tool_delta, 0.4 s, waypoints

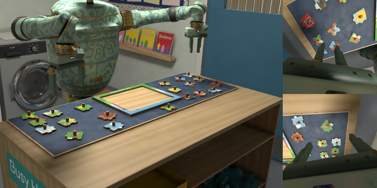R -237 359 1052, 0 100 0, -59 0 -81, 110. L 296 362 1733, 1 100 -1, -99 1 -16, 29. Base. Camera 560, 1 34 94, 100 -3 0

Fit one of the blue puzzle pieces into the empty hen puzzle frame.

R500500500 L439539597500498447500 B500500500
